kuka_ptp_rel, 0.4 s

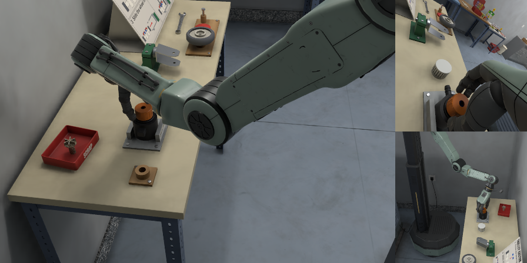R joints 33 34 61 -37 -99 92, 523 -433 932, -1 0 -100, -64 -77 0, 54, tips 20 19 149, 31 92 150, 8 93 150, -13 50 72. Torso joints 766. Camera 253 468 1657, 10 -74 -66, -99 -11 -3

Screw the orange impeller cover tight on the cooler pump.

PTP_REL {A1 2.75, A2 -10.53, A3 17.66, A4 6.07, A5 14.30, A6 -32.45}
GRIP(54.3)
SET_middle({middle_x 1.1, middle_y -1.2, middle_z 0.1})
SET_ring({ring_x 0.1, ring_y -0.7, ring_z 3.8})
